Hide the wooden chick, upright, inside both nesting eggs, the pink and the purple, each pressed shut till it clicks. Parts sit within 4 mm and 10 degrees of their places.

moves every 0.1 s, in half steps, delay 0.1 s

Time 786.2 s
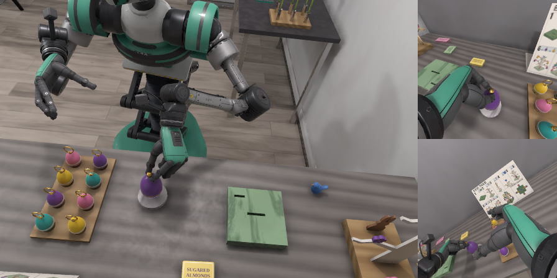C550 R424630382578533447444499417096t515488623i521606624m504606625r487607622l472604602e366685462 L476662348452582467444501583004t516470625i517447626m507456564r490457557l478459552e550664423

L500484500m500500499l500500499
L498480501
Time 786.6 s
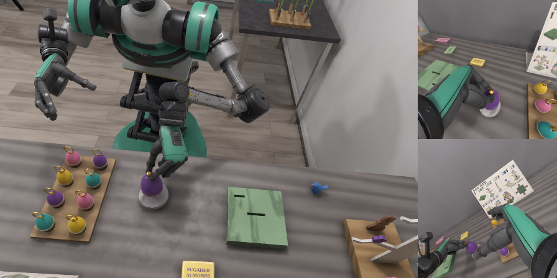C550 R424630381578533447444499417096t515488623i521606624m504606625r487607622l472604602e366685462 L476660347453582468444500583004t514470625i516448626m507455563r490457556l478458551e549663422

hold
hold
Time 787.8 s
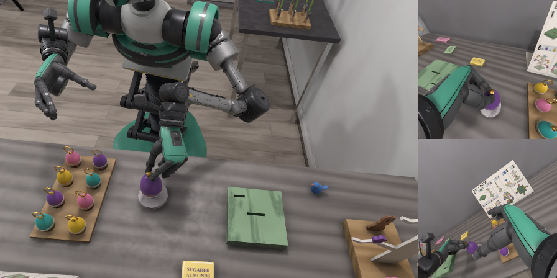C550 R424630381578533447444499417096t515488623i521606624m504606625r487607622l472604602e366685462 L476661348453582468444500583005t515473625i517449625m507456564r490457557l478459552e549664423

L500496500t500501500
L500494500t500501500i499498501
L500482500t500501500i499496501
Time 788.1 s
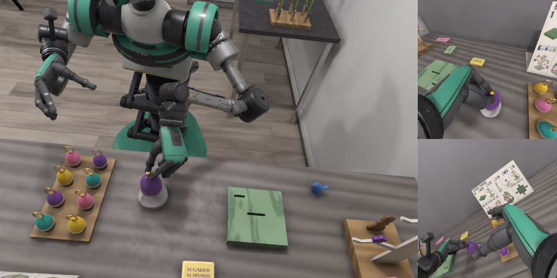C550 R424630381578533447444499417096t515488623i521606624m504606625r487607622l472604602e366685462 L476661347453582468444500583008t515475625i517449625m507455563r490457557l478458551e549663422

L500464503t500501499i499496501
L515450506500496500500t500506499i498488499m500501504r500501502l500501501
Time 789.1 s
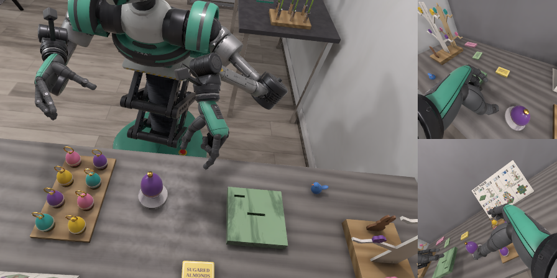C550 R424630382578533447444499417096t515488623i521606624m504606625r487607622l472604602e366685462 L508644354462582457425500566044t515495624i515416625m507457574r490459565l479461559e565653433

L561498514500486500500t500496500r500501501
L542500508r500501501
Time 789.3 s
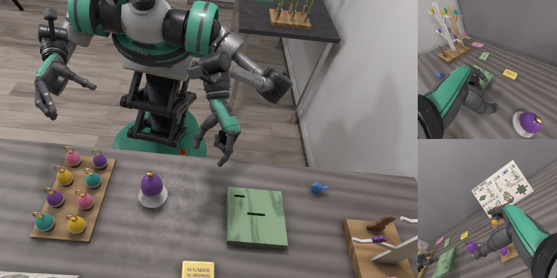C550 R424630381578533447444499417096t515488623i521606624m504606625r487607622l472604602e366685462 L515644356464582455422500562042t515493624i515415625m507457574r490459565l479461559e569651437

L521500504
hold
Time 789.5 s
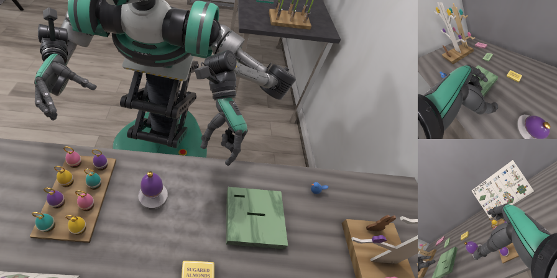C550 R424630381578533447444499417096t515488623i521606624m504606625r487607622l472604602e366685462 L517644356465582455421500562040t515491624i515415625m507456574r490460566l479461559e571650440

hold
hold
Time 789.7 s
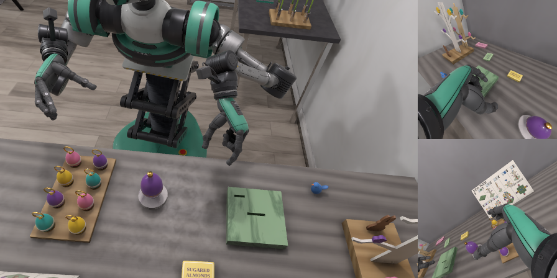C550 R424630381578533447444499417096t515488623i521606624m504606625r487607622l472604602e366685462 L517644356465582455421500562040t515491624i515415625m507456574r490460566l479461559e571650440

hold
hold
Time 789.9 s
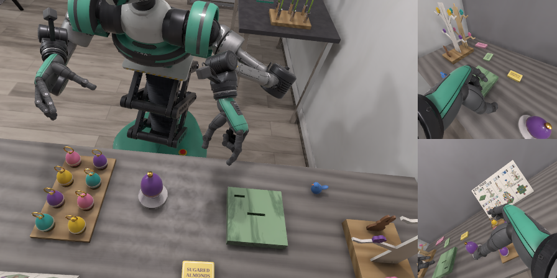C550 R424630381578533447444499417096t515488623i521606624m504606625r487607622l472604602e366685462 L517644356465582455421500562040t515491624i515415625m507456574r490460566l479461559e571650440

hold
hold
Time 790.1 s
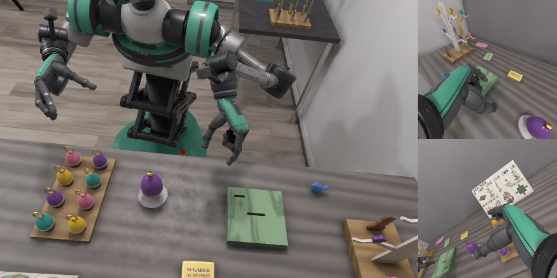C550 R424630381578533447444499417096t515488623i521606624m504606625r487607622l472604602e366685462 L517644356465582455421500562040t515491624i515415625m507456574r490460566l479461559e571650440

hold
hold
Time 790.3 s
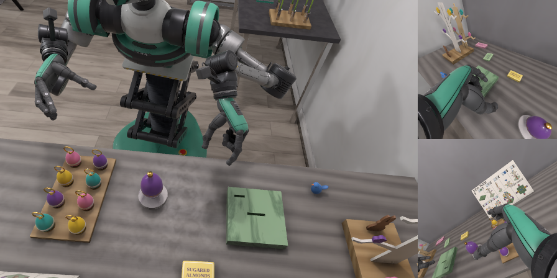C550 R424630381578533447444499417096t515488623i521606624m504606625r487607622l472604602e366685462 L517644356465582455421500562040t515491624i515415625m507456574r490460566l479461559e571650440

done
